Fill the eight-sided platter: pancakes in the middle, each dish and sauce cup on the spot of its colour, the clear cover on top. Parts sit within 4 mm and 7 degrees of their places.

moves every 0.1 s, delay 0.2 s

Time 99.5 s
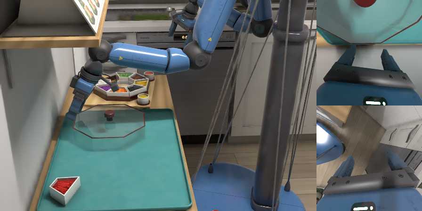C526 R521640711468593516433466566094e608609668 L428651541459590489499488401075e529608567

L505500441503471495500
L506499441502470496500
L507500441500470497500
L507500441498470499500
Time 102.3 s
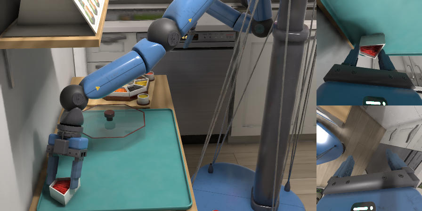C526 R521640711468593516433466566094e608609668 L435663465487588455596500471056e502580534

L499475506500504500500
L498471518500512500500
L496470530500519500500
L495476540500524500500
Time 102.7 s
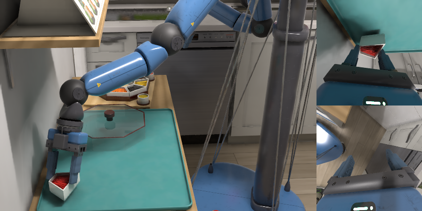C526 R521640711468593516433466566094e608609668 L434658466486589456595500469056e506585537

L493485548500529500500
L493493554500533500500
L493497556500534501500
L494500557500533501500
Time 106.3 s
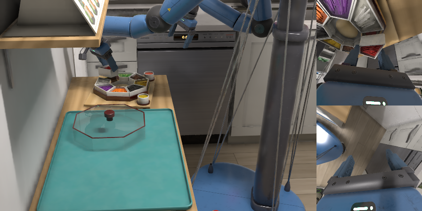C526 R521640711468593516433466566094e608609668 L448651650536588531435500576056e499586601

L500501500
L499503499
L500507499
L501511498
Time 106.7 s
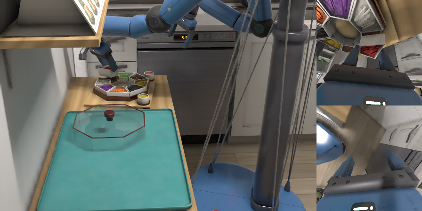C526 R521640711468593516433466566094e608609668 L448651650536588531434500576056e499585601

L501514499
L500515499500499501500
L500513500
L500511500500500500500
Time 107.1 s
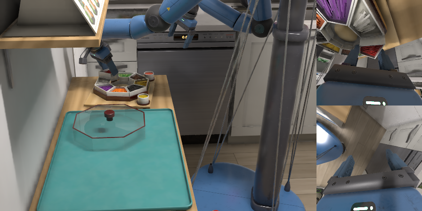C526 R521640711468593516433466566094e608609668 L448655650536588531434500576056e498585601

L500507500
L500504500500500500510
L500502500500500500509
hold
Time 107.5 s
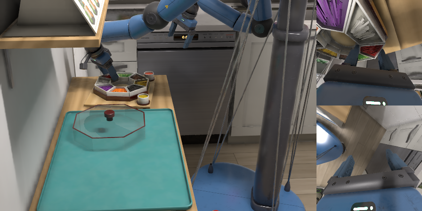C526 R521640711468593516433466566094e608609668 L448661650535588531434500575056e497583602

hold
hold
hold
hold
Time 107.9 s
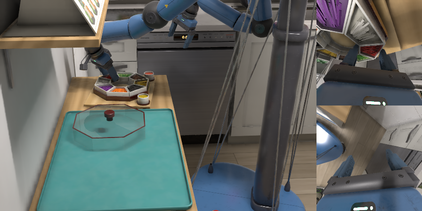C526 R521640711468593516433466566094e608609668 L448661650535588531434500575062e496582602

hold
L500487499
L500476497500500501500
L500474488498500505500
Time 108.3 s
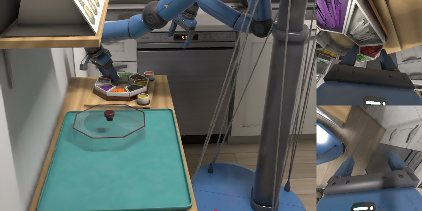C526 R521640711468593516433466566094e608609668 L448661650535588531434500575065e496582602

L500477477496500509500
L500479471495500511500
L499485466494500516500
L498490461493499522500
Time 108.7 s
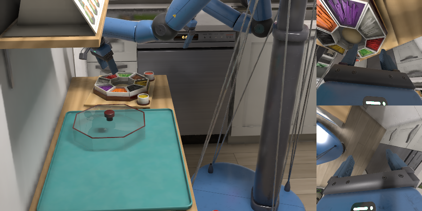C526 R521641711468593516433466566094e608609668 L448650643526593527434496575065e505591597

L498494455493499526495
L498496450493499528500
L499497446493499527500
L501498442493500522500
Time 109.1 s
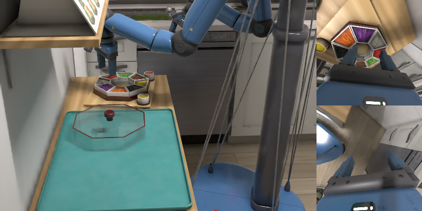C526 R521641711468593516433466566094e608609668 L447646625493598518437481575065e521604589

L503499439493500514500
L506501438492500506500
L508501438491501500500
L510501439490501495500
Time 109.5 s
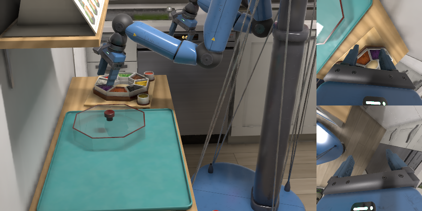C526 R521640711468593516433466566094e608609668 L448645600466594509443472578060e541611579

L512502439488500493500
L513501438486500495500
L513502440486500499500
L512502444487500504500
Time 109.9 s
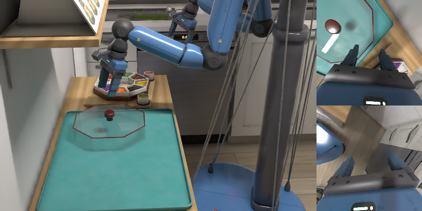C526 R521640711468593516433466566094e608609668 L453645573472596494443488581060e545612575

L510503455490500505500
L507503471494500504500
L503503485496500502500
L501502495498500501500
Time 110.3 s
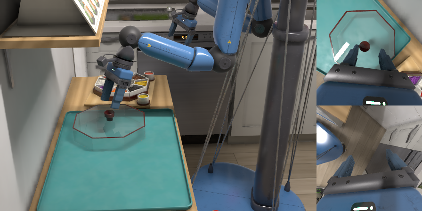C526 R521640711468593516433466566094e608609668 L457646551468592479443499582060e552613574

hold
hold
hold
L499506499
L497513498
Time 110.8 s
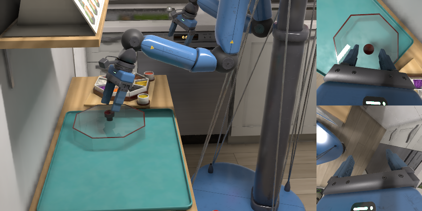C526 R521641711468593516433466566094e608609668 L458647549466591477444500583060e554613574

L497516498
L497516498
L498513499
L499508499500500500467
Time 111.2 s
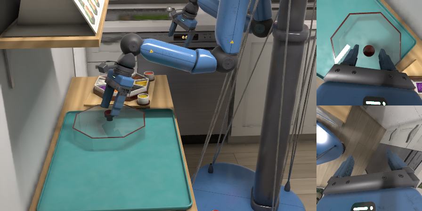C526 R521640711468593516433466566094e608609668 L457651548466591477444500583060e554613574

hold
hold
hold
hold
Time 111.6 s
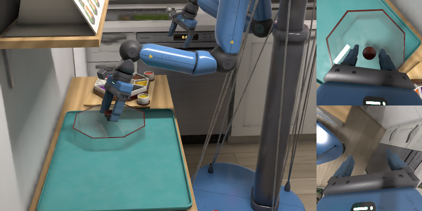C526 R521640711468593516433466566094e608609668 L456655548467591477444500583060e554613574

hold
L500500500
hold
L500498501
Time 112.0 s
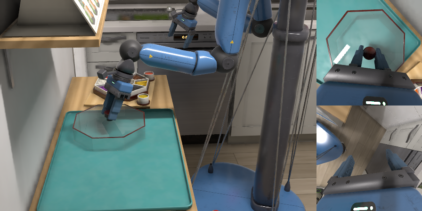C526 R521640711468593516433466566094e608609668 L456655548466591477444500583035e554613574

L499487503500500500490
L499474509
L498466526500501500500
L497466545500502500500
L498475557500503500500
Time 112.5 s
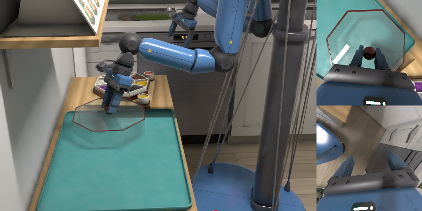C526 R521640711468593516433466566094e608609668 L456650550467591477444500583035e553613574

L499485563500503500500
L499493565500503501500
L501498565501503500500
L503500565501503500500
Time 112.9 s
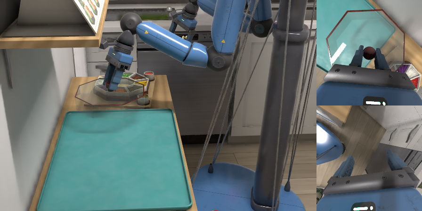C526 R521640711468593516433466566094e608609668 L455639576466591478447501585035e550612576

L504499566501503500500
L505500565500504500500
L506501565500504500500
L507502563501503500500
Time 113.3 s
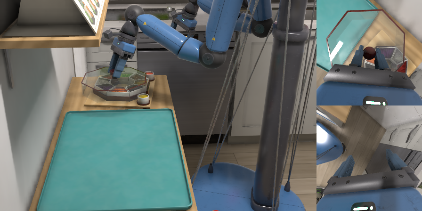C526 R521640711468593516433466566094e608609668 L456639604465591480450500587035e545612581

L507502557501503500500
L506503541
L504504524
L502505511
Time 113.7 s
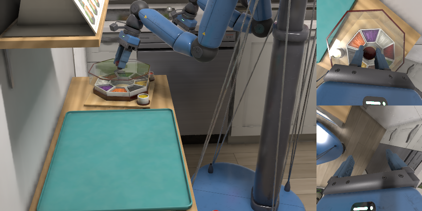C526 R521641711468593516433466566094e608609668 L459640630464591481454500589035e539609591

L501505503
hold
hold
hold
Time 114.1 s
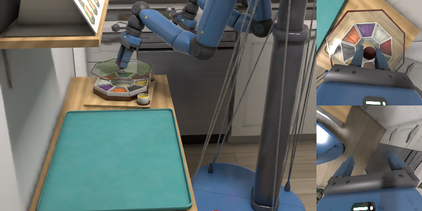C526 R521640711468593516433466566094e608609668 L460643634464591481454500589035e538609593

L500508500500501500500
L500516500
L501517499
L501513500
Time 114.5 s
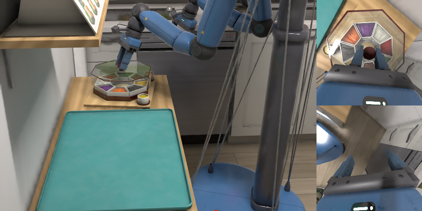C526 R521641711468593516433466566094e608609668 L460645634464591482455500589035e539609593

L501512500
L501510500
L500507500
L500504500500500499515
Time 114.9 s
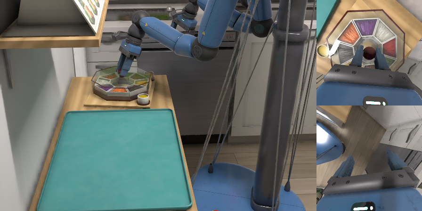C526 R521640711468593516433466566094e608609668 L460652634464591482455500589035e540609592

hold
L500500500500500500500
hold
hold
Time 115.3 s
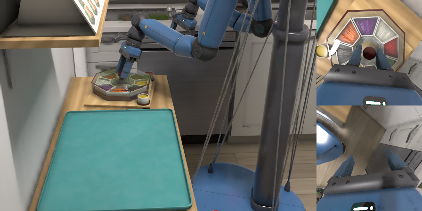C526 R521640711468593516433466566094e608609668 L460653634464592482455500589049e540609592

hold
L501488499
L501475499
L503461498
L506452496500500500520
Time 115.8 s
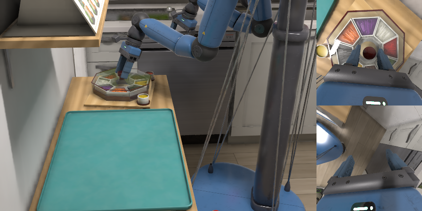C526 R521641711468593516433466566094e608609668 L460652634464592482455500589050e540609592

L516456490
L525467485
L523482486
L515494490
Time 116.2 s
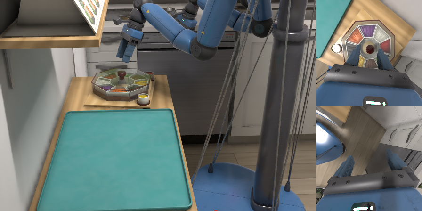C526 R521641711468593516433466566094e608609668 L463633632464591482455499589050e540609592

L507499495
L502500499
hold
hold
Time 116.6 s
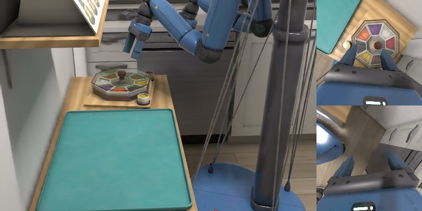C526 R521640711468593516433466566094e608609668 L470628627464591482455499589070e544610589

hold
hold
hold
hold
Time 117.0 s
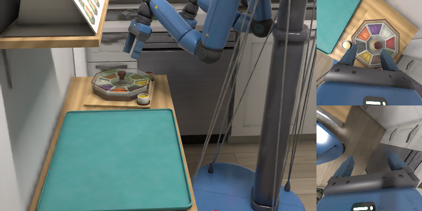C526 R521640711468593516433466566094e608609668 L470629628464592482455500589070e544610589

hold
hold
hold
hold
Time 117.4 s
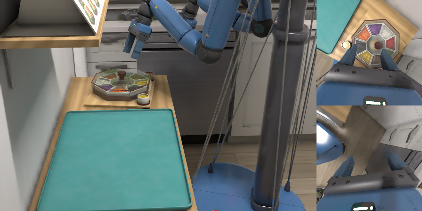C526 R521640711468593516433466566094e608609668 L470629627464592482455500589070e544610589

hold
hold
hold
hold
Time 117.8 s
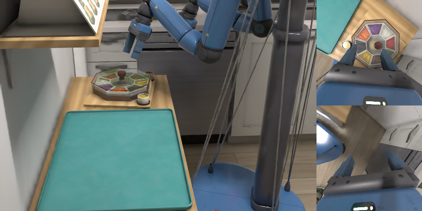C526 R521640711468593516433466566094e608609668 L470629627464592482455500589070e544610589

done
